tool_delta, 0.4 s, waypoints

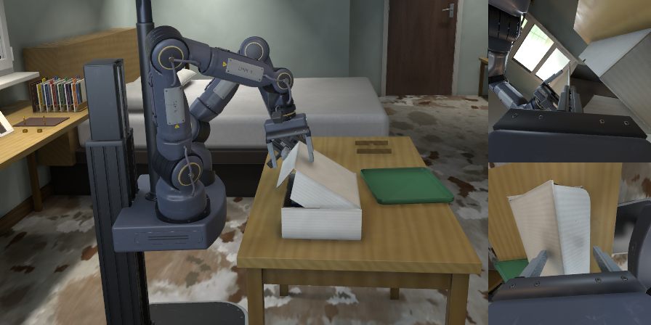R 117 466 1511, 18 98 -2, -98 18 13, 90. L 109 501 1655, -13 0 -99, 79 61 -10, 2. Base. Camera 643, -1 30 96, 100 4 0

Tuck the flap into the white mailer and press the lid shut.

R499496506506500500500 L500500500500500501499
